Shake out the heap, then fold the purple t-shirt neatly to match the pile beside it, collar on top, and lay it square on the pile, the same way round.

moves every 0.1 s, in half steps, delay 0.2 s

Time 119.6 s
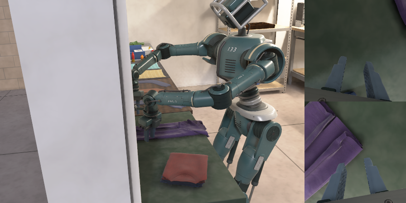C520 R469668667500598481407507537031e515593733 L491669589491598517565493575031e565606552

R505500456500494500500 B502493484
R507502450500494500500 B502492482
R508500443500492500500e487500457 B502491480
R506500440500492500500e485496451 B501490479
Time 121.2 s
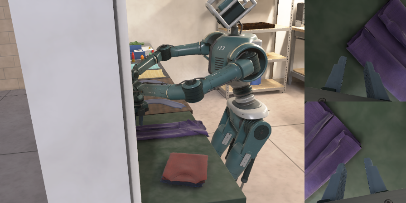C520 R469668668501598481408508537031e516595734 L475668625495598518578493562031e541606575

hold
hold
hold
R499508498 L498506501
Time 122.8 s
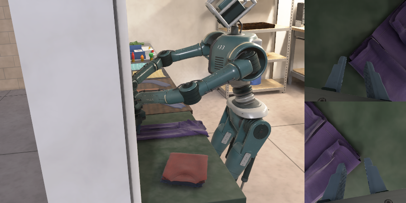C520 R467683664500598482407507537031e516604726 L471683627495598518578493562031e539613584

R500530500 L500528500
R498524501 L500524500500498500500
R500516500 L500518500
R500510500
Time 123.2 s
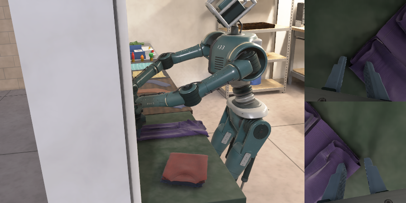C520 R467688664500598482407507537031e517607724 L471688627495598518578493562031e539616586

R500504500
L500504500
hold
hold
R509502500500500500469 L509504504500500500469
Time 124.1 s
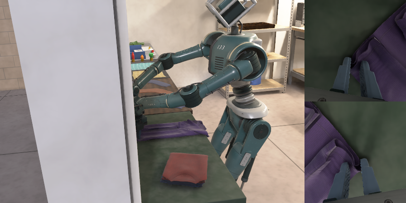C520 R469689663500598481407507536011e517607725 L473689629494598518578493562008e540616585

hold
hold
L502506499
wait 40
R504496503501498502500 L504496500498502501500
R506484503500496504500 L507486501497506504500e502486483
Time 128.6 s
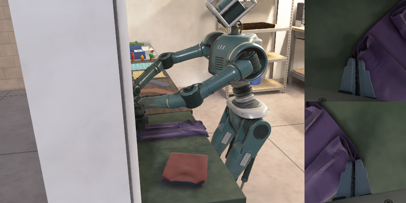C520 R470689663500598481407507536003e517607726 L474689629494598518578493562003e541617584

R510470501499492507500 L509472500497508506500
R513460502500490509500 L512460500496510509500
R517458502499486510500 L516456500497514511500
R519458501499484510500 L519458501499518510500
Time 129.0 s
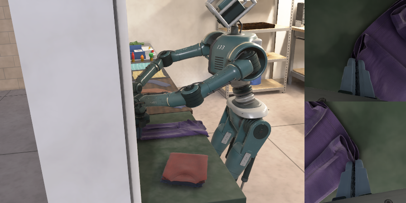C520 R472682664495598481405501531003e517602731 L476682629490598516582499557003e541613579

R522458502498482508500 L519458501500518509500
R523458504498482508500e501468531 L520458503500518509500
R523460504498482508500 L523460504500516509500
R524462503498482508500 L524460503500518509500
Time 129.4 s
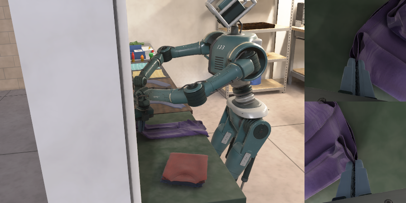C520 R476674664491597479402496520003e517596738 L480675629486597517588504547003e544610571

R526462502498482508500 L526460502499518510500
R529462502499482510500 L529462502497518511500
R530466504500480512500 L530464504497518511500e510476476
R530466504500480512500 L530466504497520511500
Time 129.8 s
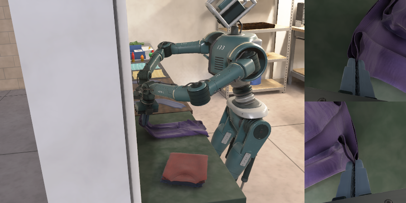C520 R482665665487596476401488505003e518591744 L486665630480596519593512534003e547607565

R531468503500482512500 L531468503495520512500
R530468501501482511500 L530470501495518512500
R526474502500484509500 L524474503496514509500
R519480501499488507500 L518482504498512505500
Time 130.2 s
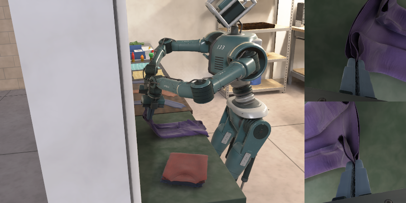C520 R489658665482595474402480492003e520587750 L493658630475595519595521521003e550602560

R510492501500494504500 L510490501
R503498501
hold
hold
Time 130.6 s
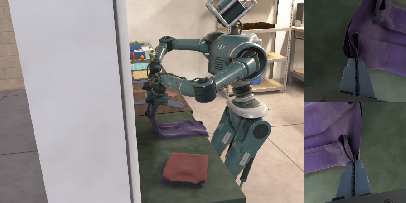C520 R491657666481594474403477488003e520585751 L495657631474595520596523517003e551601558

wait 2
B494500500
B482501501
B467501501
L504496500 B454502501
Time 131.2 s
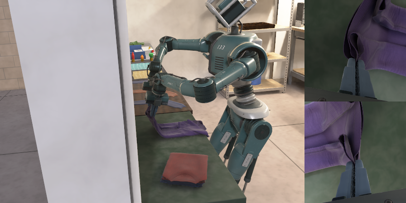C520 R493657666481595474403478488003e523585752 L497657631475595519596522517003e554601558

B445502501
B441502502
B440502502
B442502502
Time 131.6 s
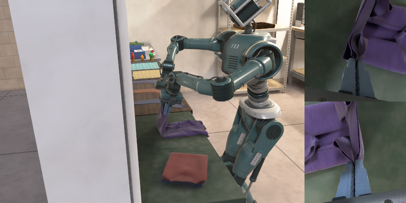C520 R518657668481595474403477488003e544585754 L522657633474595519596523518003e576601560

B450502501
B461501501
B475501500
B489500500
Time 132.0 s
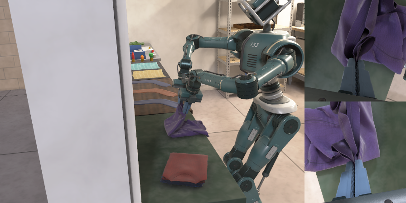C520 R538656670481594473404477488003e566585756 L542656635474595519596523518003e598601563

hold
hold
hold
hold
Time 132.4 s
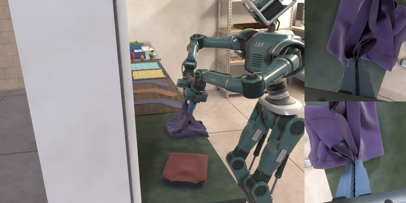C520 R539657670481595473403477488003e568585756 L543657635474595519596522518003e600601563

hold
hold
hold
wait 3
R505506502501496502500 L504506500499504503500
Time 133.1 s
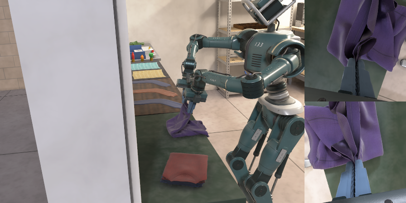C520 R539657670481595473403477488003e568585756 L543657635474595519596523518003e600601563

R513512502501494506500 L512512500496508505500
R521520505503490510500 L522520502495512507500
R526524506504486511500 L527524503494514510500
R527528508504484511500 L529528502492516511500
R527528508504484511500 L529528502492518511500
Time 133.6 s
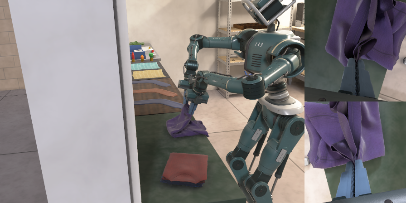C520 R542660671478594474406473482003e569587757 L546660635471594519596527511003e602603561

R529528507504484511500 L529528502492518511500
R528528505504486511500 L528528501491516509500
R526530506505484513500 L526528502490516510500
R526530506508484514500 L526530502488516511500
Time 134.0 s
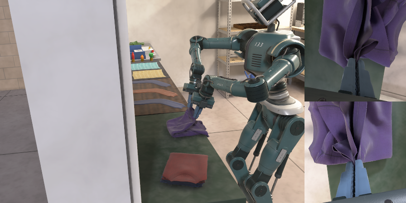C520 R549666672472592474412465469003e569589758 L553666636466592517593535496003e605605560

R526530506509484513500 L526530502488516511500
R525530504509484513500 L526532502490516510500
R523532505508484514500 L524532503489516509500
R522534506508484514500e497516486 L522532502487516509500
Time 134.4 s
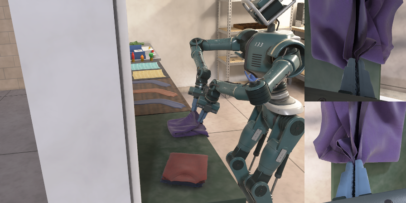C520 R554673673466591475420458457003e569593757 L559673636460591514589542482003e606609559

R519534505509486511500 L520532503487514509500
R518534504508488510500 L519534501489512509500
R514528501507490508500 L514530501492510507500
R510520501506492506500 L510522501493508504500
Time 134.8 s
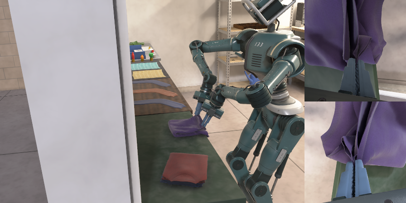C520 R558679674461589477428455448003e568597754 L563679637456589511584545471003e607612561

L505512502
R501504502
L500500500
hold
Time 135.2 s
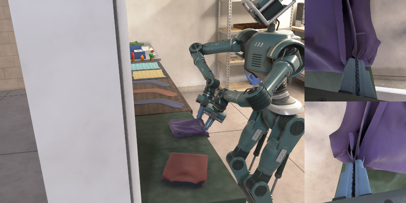C520 R560683675459588478432454443003e568599753 L565683637454588509582546465003e607614562

hold
hold
L499500498
L497500499
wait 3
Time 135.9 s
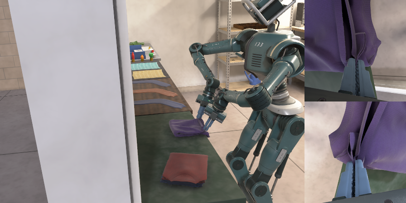C520 R560683675459589478432454443003e568599753 L564683637454589509582546465003e607614561

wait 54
R502500499501500502527 L504500500501500502527
R504500500 L507500501
R510502501 L512502500
R515502503 L516502500
R519504505 L521504500
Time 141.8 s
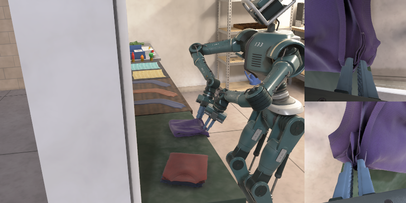C520 R561683674458588478432454443018e568599753 L565682637454588510582547466019e607614561

R522504506 L523504501
R524506507 L526506502
R526506506 L526506502e504502498
R528504505 L528504501
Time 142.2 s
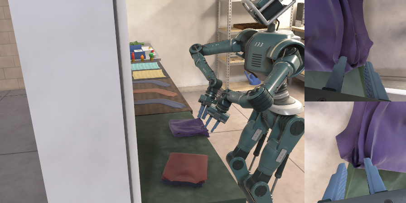C520 R565683676458588478432454443030e569601753 L570683637454588510581547466030e609616560

R529502507 L527500503
R526496506 L527496503
R522490506 L524490503
R513492502
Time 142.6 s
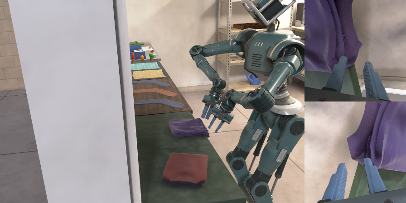C520 R571684677459588478432454443030e569603754 L575684637454588510582547466030e610617560

L504498500
L500500500
hold
hold
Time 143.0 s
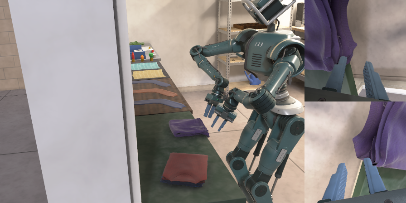C520 R573683677458588478432454443030e569603754 L578682638454588510582547466030e610617560

hold
R500502500495504503540 L500502500502496504540
R500502500490508508540 L499504498507490508540
R503506501485514510540 L499506498510486515540
R500506500483518514536 L499508498512482518539
R500508500481520515500 L501508497513480520500
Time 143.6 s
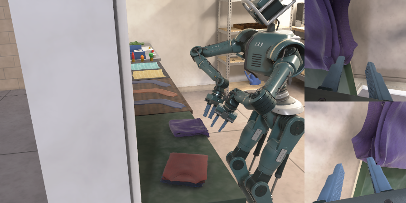C520 R573683677455586476431449448049e571607755 L578683637450586510581551471046e613619559

R499508503481520515500 L499508498513480520500
R499508503481520515500e515536503 L499508498513480520500
R499508503481520515500 L498508496513480520500
R498506501481520515500 L498508496515480519500
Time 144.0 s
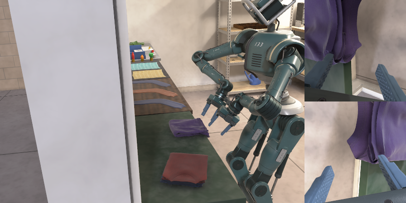C520 R573685678441575472431434469080e575616757 L578685637435575510575566490080e618626559

R498506501481520515500 L498506496513480520500
R496506500485516518500 L497506495510484522500
R496508500487510521500 L495508496505488525500
R496510500491506525500 L494510497501494527500e509522513
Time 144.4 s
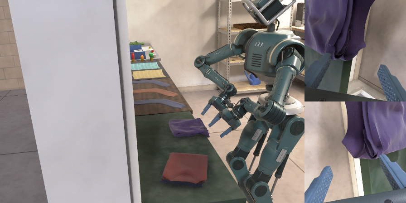C520 R573686678429564471437424488080e578624756 L577686636423564507564576506080e624632560

R495508498494502531500e521538488 L493508499498498529500
R492506498495500532500e528542496 L490506499494500531500
R495508498496500530500e533542502 L493506499494500531500
R495506498497500524500e529534502 L496506500496500525500
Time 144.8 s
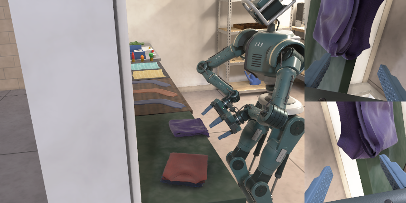C520 R572688678418548470451413493080e583632755 L576688636413549505549587508080e626637563

R496502497498500517500 L496504500496500518500
R499502498499500510500 L497502499499500510500
hold
L500500500
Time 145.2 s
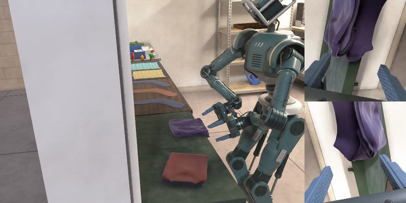C520 R571689677411534469466406495080e587637754 L575689636406534503534594505080e627640566

R498500501
hold
hold
hold
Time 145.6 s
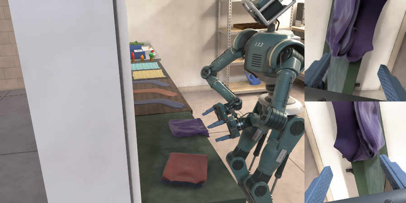C520 R571689677411533470466406495080e587637754 L575689636406534504534594505080e627640566

R498500501
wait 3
R491500496500498504500 L493500499500500504500
R481500495499498507500 L484502500499500507500
R477502492499500510500 L482502501499500510500
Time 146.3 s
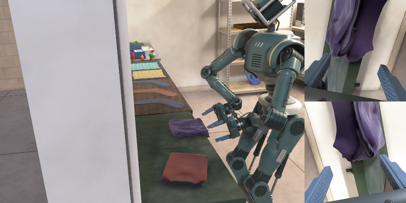C520 R570689677411533469466406495080e587637754 L574689636406533504534594505080e627640566

R478502494499500510500 L481500499499500510500
R480500493498500508500 L481500499498500508500
R478500494499500507500 L479500500498500508500
R478500494499500507500 L479500500499500507500
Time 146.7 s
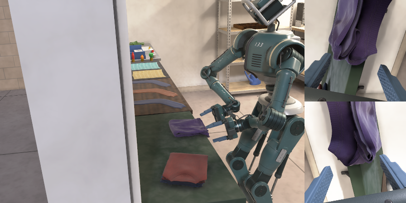C520 R566689676409527469473404496080e587637753 L571689636404527503527596504080e626641567

R477498495498500505500 L481500499500500504500
R477498495498500505500 L481498499500500504500
R479500495 L482498501498500505500
R487500498499500503500 L488500500
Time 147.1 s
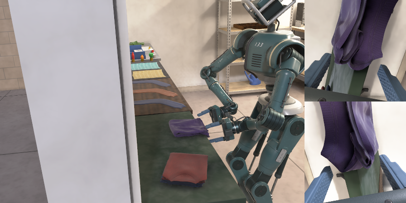C520 R561689675408522469478403497080e586637752 L566689636403523503523597504080e625641568

hold
hold
hold
hold
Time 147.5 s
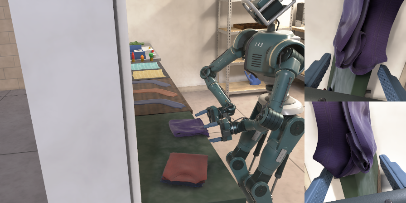C520 R559689674407520469479402497080e586637751 L564689636402521503521598503080e624641569

hold
R502502499
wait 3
R503498501500500500460 L503498501500500500460
R504498503502500499460 L505498502500500500460
R504498503502500499460 L506498503500500500460
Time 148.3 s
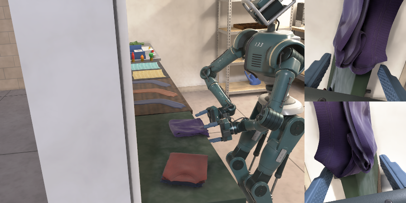C520 R559689674407520469479402497077e586637751 L565689636402521503521598503077e624641569

R503498501500500500460 L504498503500500500460
R503498501500500500490 L502498504500500500460
R503500501500500500490 L502500504500500500490
R503500501500500500490 L502500504500500500490
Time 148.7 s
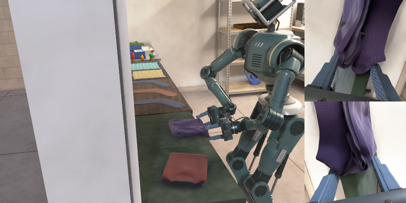C520 R560688674407521469479402497045e586637752 L565688636402521503521598503045e624641569

R502500499500500500490 L501500502500500500490
R500500500500500500490 L500500500500500500490
R500500500500500500490 L500500500500500500490
R500500500500500500490 L500500500500500500490
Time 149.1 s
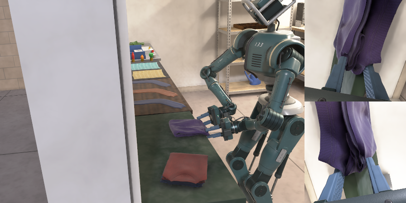C520 R560688674407521469479402497037e586637752 L566688637402521503521598503024e624642569

R500500500500500500490 L500500500500500500490
R500500500500500500490 L500500500500500500493
R500500500500500500490 L500500500500500500495
R500500500500500500491
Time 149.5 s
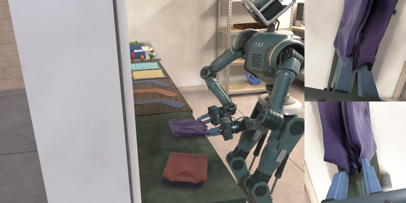C520 R560688674407521469479402497017e586637752 L566688637402520503521598503007e624642569

R500500500500500500495
hold
hold
hold
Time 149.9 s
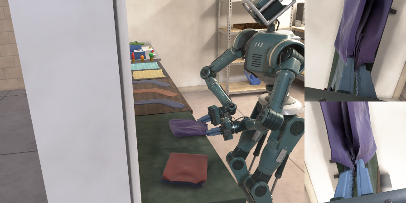C520 R560688674407521469479402497007e586637752 L566688637402520503520598503006e624642569

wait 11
R500492500502500495500 L499490498502500495500
R498480501501500490500 L499478498503500489500e491482484
R496466500503500485500 L495466498503500485500e488472479
R492458498501500481500 L491458500504500482500e487470477
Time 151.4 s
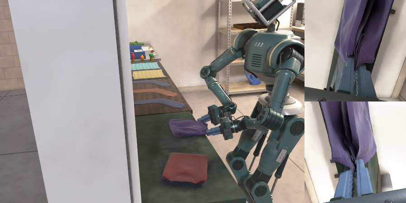C520 R560686675408525469475403496007e585635753 L566685636403525503526597504006e624640568

R489458497503500476500 L487458498504500477500
R487462498505500472500 L487460498505500472500
R485460497504500470500e476452515 L485460497504500470500
R485458497504500470500 L486458499504502470500
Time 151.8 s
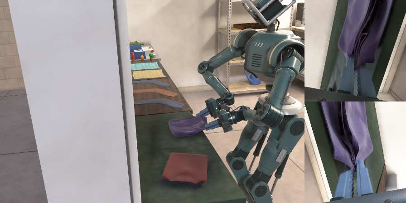C520 R558678674414540470460409494007e582628758 L563678636408540504540591506006e621633563

R485456497504500470500 L483456498506502469500
R483456498506500469500 L483456498506500469500
R482456496506500469500 L481458499504500470500
R482458496504502470500 L481460499504500470500
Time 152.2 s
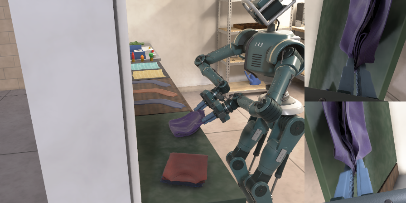C520 R554668674426561471439421490007e577617761 L559667636421561506561579509006e616624559

R480460497504502470500 L480458497504500470500e469448494
R478460498504500470500 L480458497504500470500
R477460499504500470500 L477460496504500470500
R477460499504500470500 L476460497506500469500
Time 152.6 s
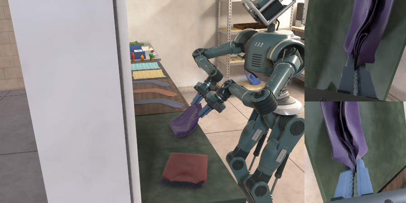C520 R550660673438574474426434489007e574607762 L556660635433574508574566511006e610614558

R477460496504500470500e487450493 L476460497506500469500
R477460496504500470500 L476460497504500470500
R477458496504500470500 L478458498504500470500
R478456498503500469500 L479456500507500471500
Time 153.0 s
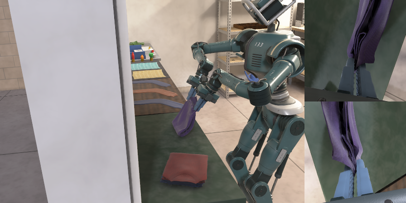C520 R544650672457587476412454487007e571597762 L550650634453588510588546513006e605606559

R482456501504500470500 L482456501505500472500
R485454502505500472500 L485454502505500472500
R486452503506498474500 L489452506504498475500
R487450505504498475500 L492450507504496475500
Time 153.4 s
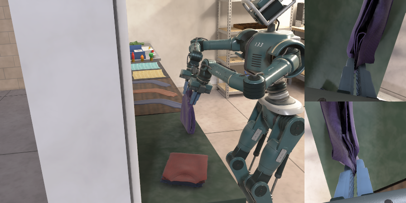C520 R540640673476595479405473485007e570590759 L546640634471595514595527515006e600600563

R489448506503498476500 L493448508503498476500
R492452507504498477500 L495452507504498477500
R495460507504496482500 L497460506504498482500
R496470505504498486500 L498472505502498487500e489480513
